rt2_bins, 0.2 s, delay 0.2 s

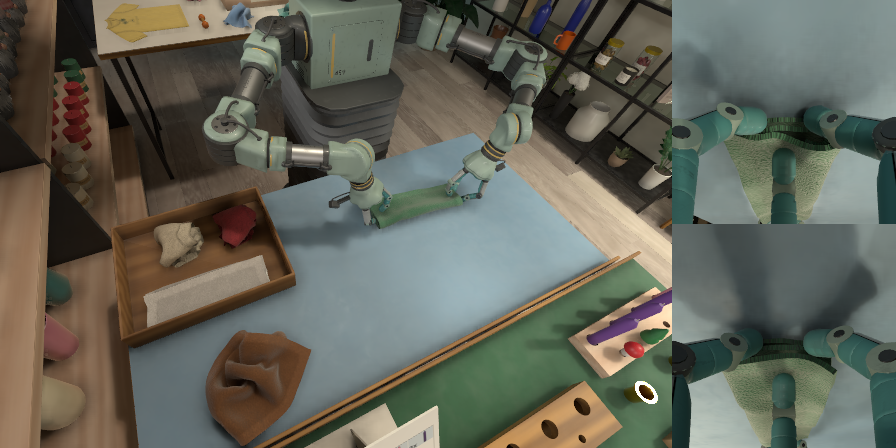R 481 -98 19, 3 35 -93, -81 55 18, 33, tips 0 -26 145, 21 12 145, -21 12 146. L 510 173 18, -3 -35 -94, 91 38 -17, 30, tips 0 24 145, 19 -11 144, -19 -11 144. Base. Camera 942 -475 742, -52 29 -81, 42 91 6

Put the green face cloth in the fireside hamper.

0 128 128 127 128 128 128 240 128 126 130 132 131 132 124 130 132 128 127 127 128 128 128 236 128 134 131 135 124 133 121 124 133 128 128 128
